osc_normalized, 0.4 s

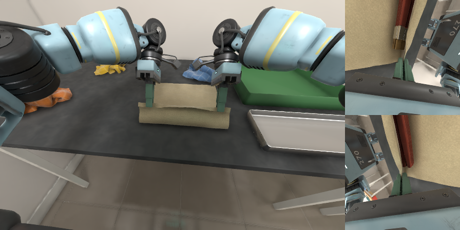R 538 -116 64, -63 1 -78, 78 1 -63, 2. L 540 113 62, -62 -1 -78, -78 0 62, 2. Base. Head 6 46. Camera 254 8 311, 69 7 -72, 10 -100 0

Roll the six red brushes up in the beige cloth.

[0.039, 0.005, -0.036, -0.001, 0.160, 0.010, 0.99, 0.037, 0.001, -0.041, 0.013, 0.158, -0.007, 0.97, 0.000, 0.000, 0.000, 0.000, 0.000]
